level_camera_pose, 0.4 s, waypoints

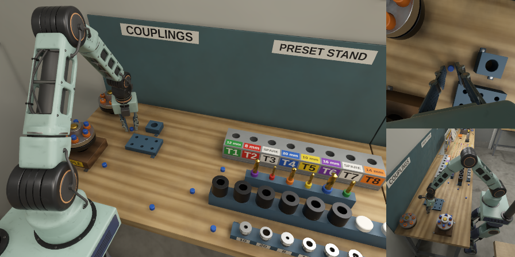R -281 772 904, -4 98 20, 98 0 18, 29. Base. Camera 797, 0 66 75, 100 1 0
R430693476496598520598500518029 B500500500

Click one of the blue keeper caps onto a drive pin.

R430693476496598520598500518000
